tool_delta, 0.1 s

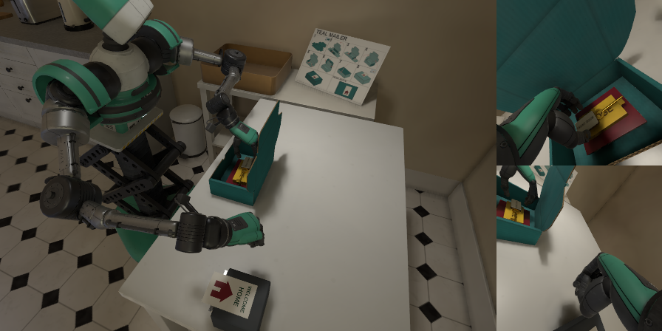R 0 606 361, 14 99 9, 82 -17 55, 0, tips 21 44 80, 17 48 124, 6 43 74, -10 40 66, -22 39 60. L -2 650 728, 1 100 1, -94 1 34, 43, tips 15 -18 125, 21 -76 125, 4 -76 125, -13 -76 122, -27 -79 110. Base. Camera 1476, 0 69 72, 100 -1 0

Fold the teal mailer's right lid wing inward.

R500500500t501501501i499500501m500500500r500500500l500500500 L481505470500500500501t500501500i500500500m500500500r500499500l500500500 B500500500
